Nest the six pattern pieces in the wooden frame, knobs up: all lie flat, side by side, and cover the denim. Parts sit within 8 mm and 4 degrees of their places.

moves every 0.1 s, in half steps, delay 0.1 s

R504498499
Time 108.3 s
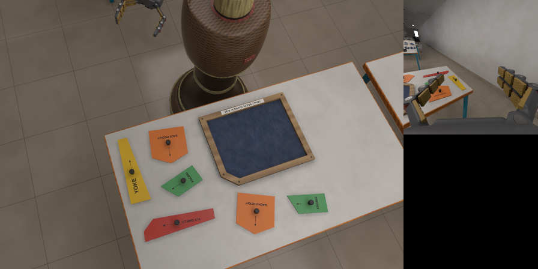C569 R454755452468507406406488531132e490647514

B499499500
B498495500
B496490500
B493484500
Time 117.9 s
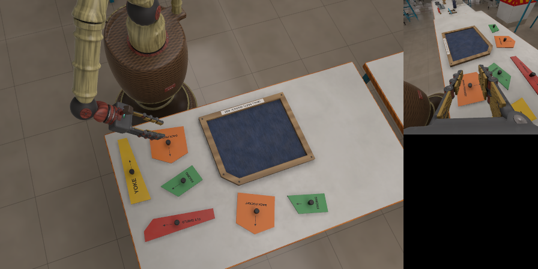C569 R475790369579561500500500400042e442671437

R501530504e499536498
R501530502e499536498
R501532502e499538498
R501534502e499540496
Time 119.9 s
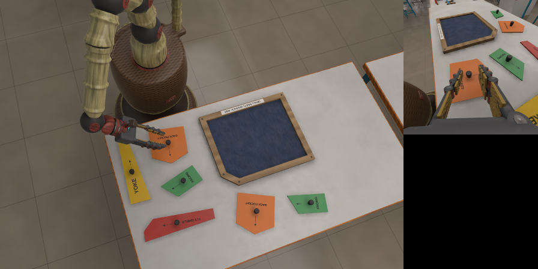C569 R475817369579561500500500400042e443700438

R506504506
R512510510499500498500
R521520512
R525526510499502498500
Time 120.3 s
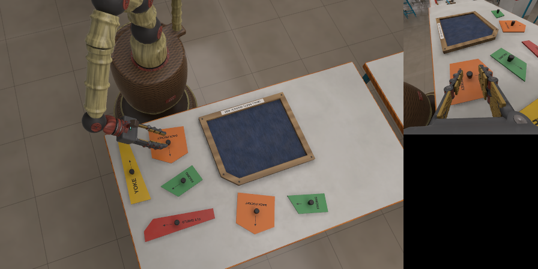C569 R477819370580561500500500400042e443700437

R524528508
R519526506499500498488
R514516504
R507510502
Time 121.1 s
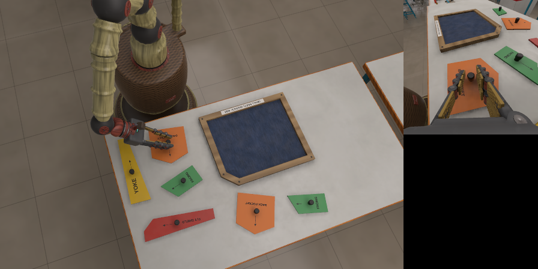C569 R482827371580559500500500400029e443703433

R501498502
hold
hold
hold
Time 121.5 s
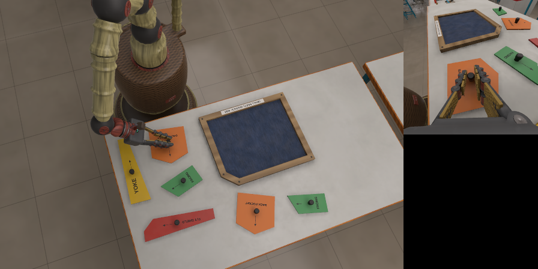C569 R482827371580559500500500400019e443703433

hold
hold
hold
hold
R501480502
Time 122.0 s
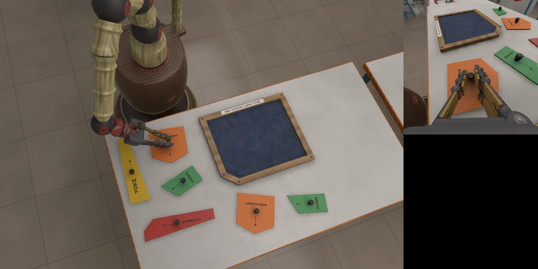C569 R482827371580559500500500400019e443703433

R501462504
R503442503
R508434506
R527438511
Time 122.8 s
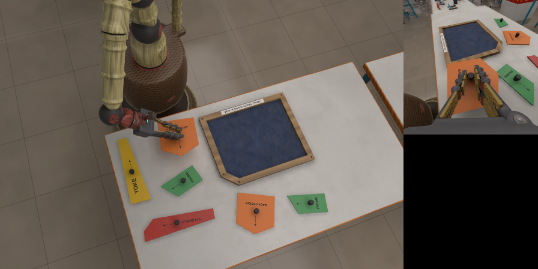C569 R495810374580561502502500400019e451695446

R605486533499496498500
R603490533499496498500
R604494531500496500500
R604496531500496500500
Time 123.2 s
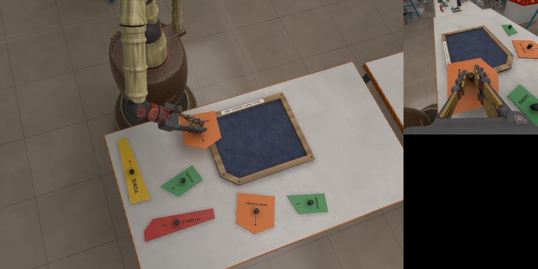C569 R517808380580561504505500400019e458693452

R605496533499496498500
R603496533499496498500
R603496531499496498500
R604496531499496498500
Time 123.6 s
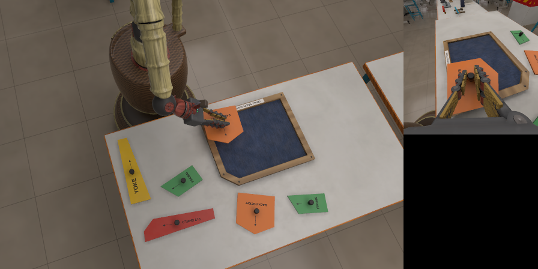C569 R539808387579561506508500400019e465692455

R604496531499496498500
R603498531500496500500
R602500529500496500500
R602502529499496498500
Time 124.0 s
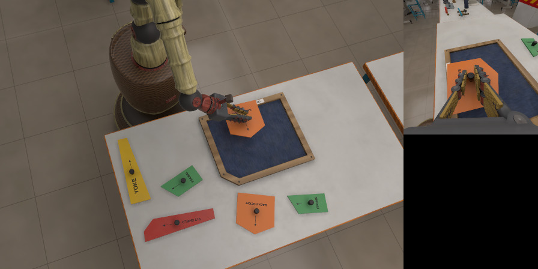C569 R561808393578561509511500401019e472693455

R602506529499496498500
R599512528499496498500
R590520527499496498500
R569530520
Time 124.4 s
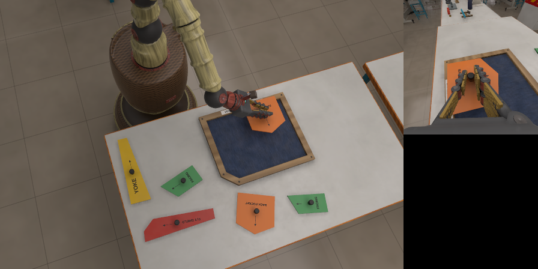C569 R583811399578561511514500401019e481696453

R543536512499498498500
R519530506
R504520501
R496510499
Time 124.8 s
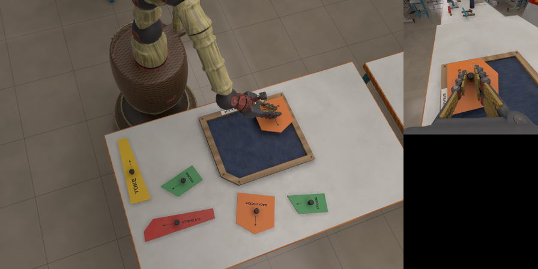C569 R592818402578561512516499401019e489700449

R496504499
hold
hold
hold
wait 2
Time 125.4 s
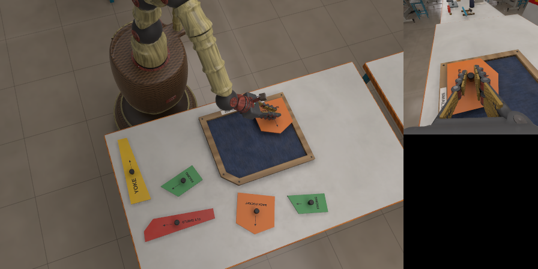C569 R592819402578561512515499401019e490701448

R496496499
R493496498
hold
hold
hold
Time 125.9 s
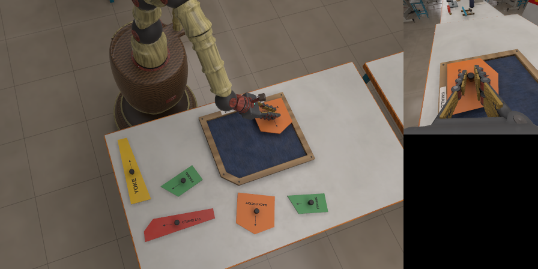C569 R591819401578561512515499401019e490701448

R496502501502500499500
R494510502503498497500
R494514500
R496512499
R498508501
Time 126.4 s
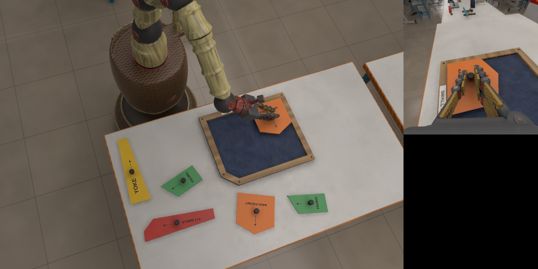C569 R591822401579560513516500401019e491702446

R499506503
R499504504
R500502506
R499500504
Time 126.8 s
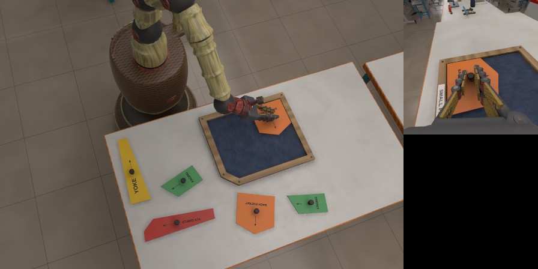C569 R591824402579560513516500401019e492703445

R497498503
hold
hold
hold
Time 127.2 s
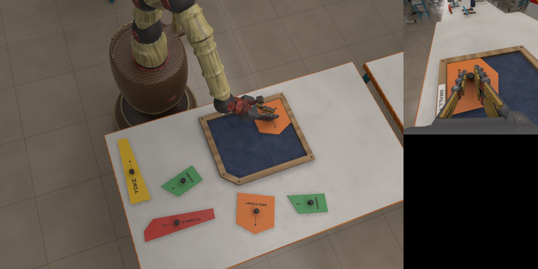C569 R591825402579560513516500401019e492703445

R498498501500500500517
hold
hold
hold
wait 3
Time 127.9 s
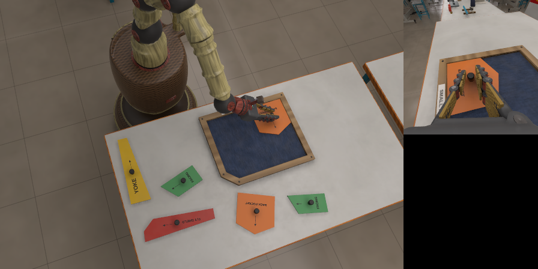C569 R591825402579560513516500401029e492704445

hold
hold
hold
R498480501500500500506
R497462499
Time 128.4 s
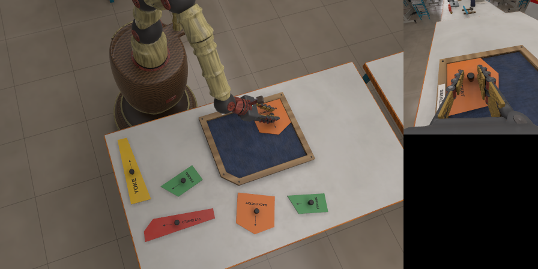C569 R591825402579560513516500401036e492704445

R500448489500502500500
R505448477500504500500
R514452450499506498500
R520462425501510497500
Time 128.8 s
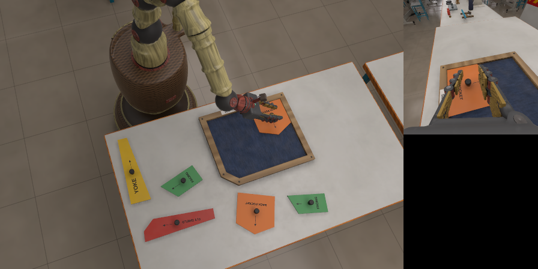C569 R592815399579560511514500401042e489700448

R525472408501512497500
R528480401499514498500
R528484399499514498500
R528488399499514498500
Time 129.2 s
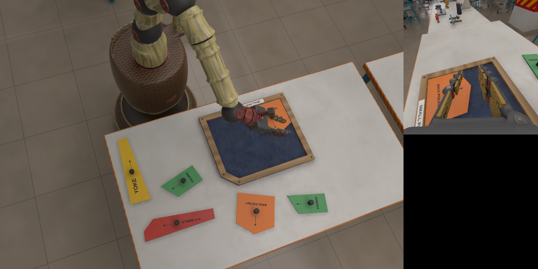C569 R598810379581559505506500400042e492702441

R527492397499516496500
R527496397499516496500
R527496397499516496500
R529496396499516496500
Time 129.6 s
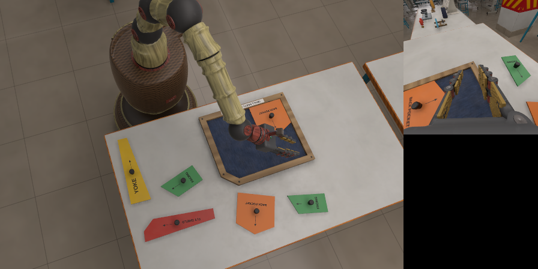C569 R604809357581558497496501400042e497709431

R529496396499516496500
R527500397499516498500
R528502399497516499500
R528506401497516497500
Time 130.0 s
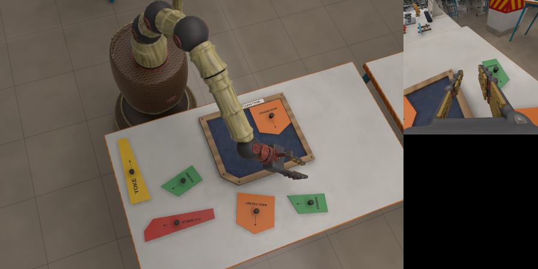C569 R611810335581557489486501401042e502718421

R528514405499514496500
R523522415499514496500
R516526437
R509526461497508499500
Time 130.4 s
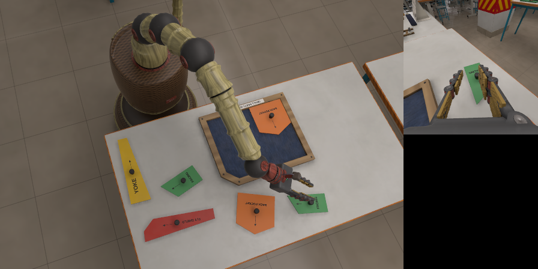C569 R617814316581556481477501403042e507730410

R502518482
R499510496
R498502501
hold
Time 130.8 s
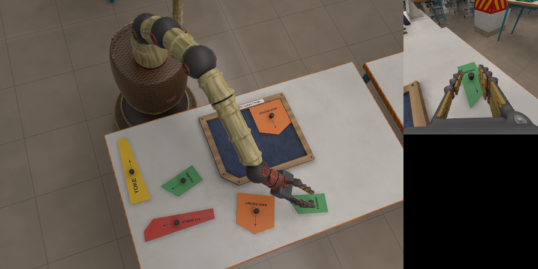C569 R618818312580556479474500403042e509735407

R498498501
hold
R498498501
R504506499499500498500
R512516498
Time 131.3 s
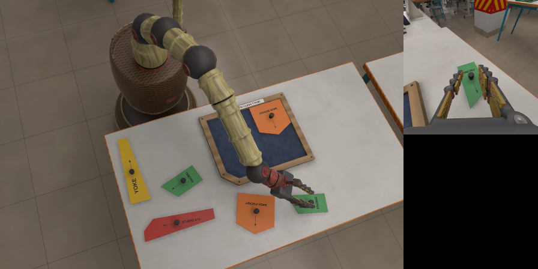C569 R618819312580556479474500403042e509736407

R518526496499500498500
R520530495499500498488
R514526497
R508514499
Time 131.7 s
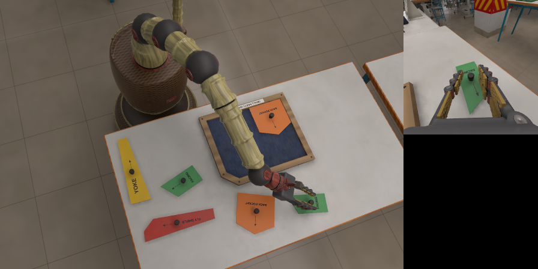C569 R622824311581555479474500403042e512741405

R503502501
hold
hold
R496496501500500500471
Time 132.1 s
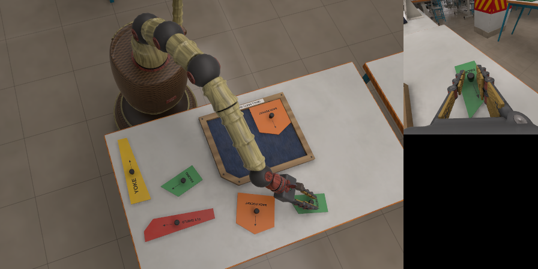C569 R623827311581555478474500403030e513743404

hold
hold
hold
hold
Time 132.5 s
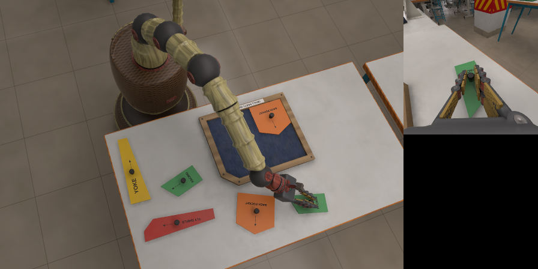C569 R623827311581555478474500403019e513743404

hold
hold
hold
hold
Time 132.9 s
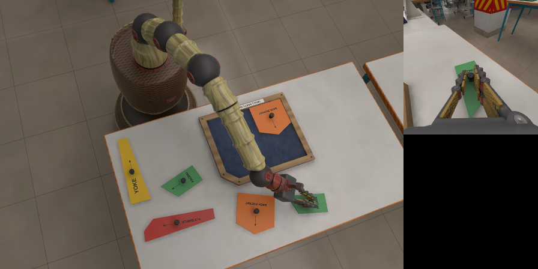C569 R623827311581555478474500403018e513743404

hold
R498478501
R498454501
R497426503500502500500
R494412508500504500500
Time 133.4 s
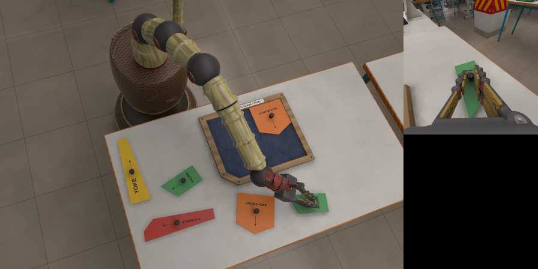C569 R624823310581555478474500403018e513741405

R494410519500510500500
R492422531500516500500
R492436543500524500500
R489450553500528500500
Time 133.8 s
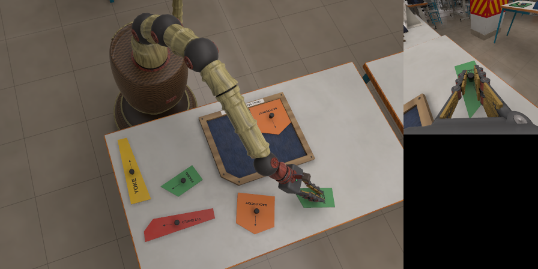C569 R623806314579555473467500405018e510729413

R489464563500534500500
R486476567502538499500
R487486570503540501500
R487492570501540502500
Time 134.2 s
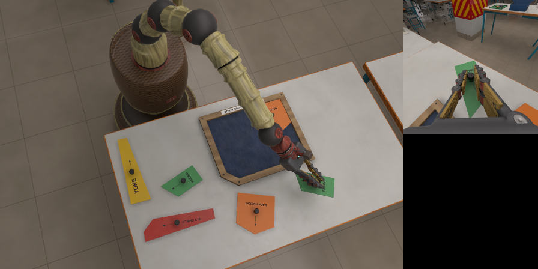C569 R621798326571554455446500416018e508715429

R485496571500540500500
R483500572500540500500
R484500569501540502500
R486502569503540501500e528494543
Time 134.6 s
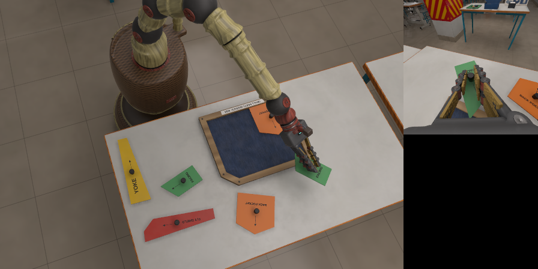C569 R619797341555554436424500435018e508710444

R488504568502540499500e532504542
R487504570500540500500e535508538
R489502570500540500500e542510534
R488510568503540501500e548518527
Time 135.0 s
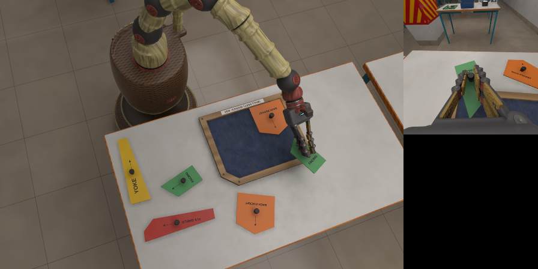C569 R616798355534554423409500459018e513708453

R491520563501538502500e553526524
R491530558500536500500e555534518
R491542552500532500500e555538512
R491552541500526500500e555542506
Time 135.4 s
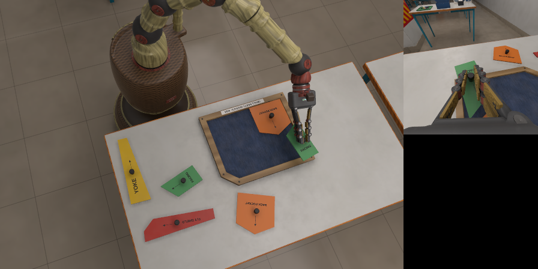C569 R614802368512555417401500486018e521711460

R495560527500518500500e551544499
R497564516500510500500e543542495
R496548508e530534494
R497528503e518524496
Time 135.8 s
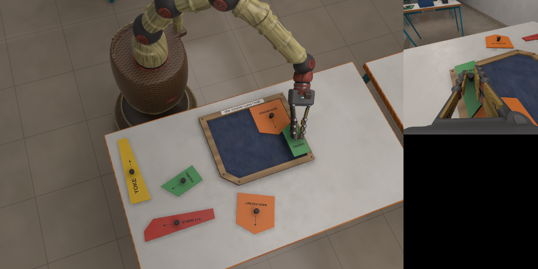C569 R613815375500555416400500500018e530718461

R496510501
R498502501
R498498501
hold
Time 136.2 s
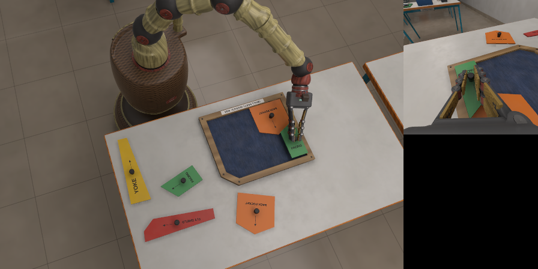C569 R613819375500555416400500500018e531720461

hold
R497500499
R497504497499500498500
R496504495
R494502496
